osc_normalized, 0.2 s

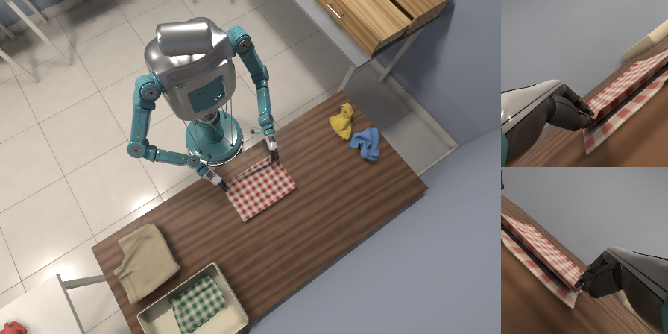R 550 -179 34, 58 19 -79, 77 17 61, 0, tips 10 49 121, 20 38 121, 4 52 128. L 560 132 33, 57 -23 -79, -77 16 -61, 0, tips 14 -41 124, 22 -48 125, 2 -49 125. Base. Camera 893 -249 1487, -24 16 -96, 56 83 0

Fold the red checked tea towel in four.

[-0.008, -0.001, 0.012, 0.000, 0.000, 0.000, 1.00, -0.019, -0.205, 0.085, 0.021, 0.194, 0.080, -0.010, 0.173, 0.055, -0.005, -0.008, 0.004, 0.000, 0.000, 0.000, 1.00, -0.025, 0.215, 0.092, 0.018, -0.194, 0.077, -0.014, -0.141, 0.036, 0.000, 0.000, 0.000]
